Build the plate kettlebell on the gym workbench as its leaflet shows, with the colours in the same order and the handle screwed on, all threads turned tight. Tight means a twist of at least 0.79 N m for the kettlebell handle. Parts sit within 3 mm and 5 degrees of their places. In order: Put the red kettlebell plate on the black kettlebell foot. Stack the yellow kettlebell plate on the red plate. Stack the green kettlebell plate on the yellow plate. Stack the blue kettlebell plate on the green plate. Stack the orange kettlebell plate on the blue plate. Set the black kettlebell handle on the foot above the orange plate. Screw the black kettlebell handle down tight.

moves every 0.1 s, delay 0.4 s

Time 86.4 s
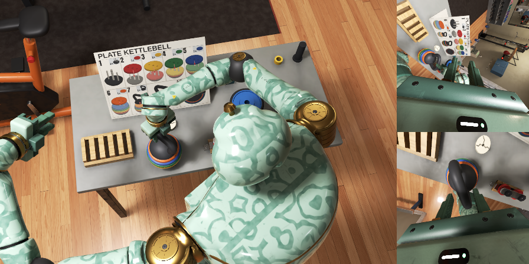C566 R466815384500600500572500569046e531754414 L398745365532558575523418553026e407737260

R475517495500491500500
R482524514500491501500
R490522526500491501500
R496515528500491501500
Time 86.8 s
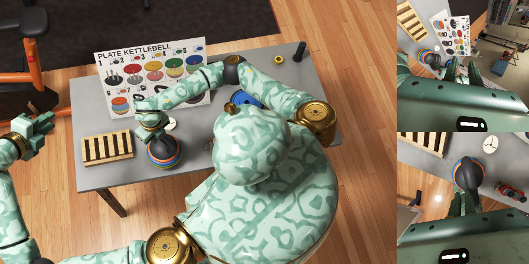C566 R461814380500600500568500574010e524752409 L398745365532558575523418553026e407737261

R501508527500491501500
R507503525500491501500
R517500527500491501500
R528500529500491500500
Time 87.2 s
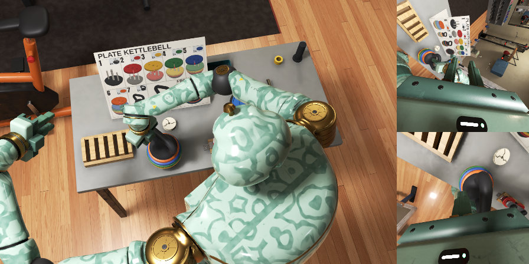C566 R452822381501600500556499583000e519754403 L398745365532558575523418553026e407737261

R541501522500491500500
R550500509500491500500
R551500488500491500500
R544500469500491499500
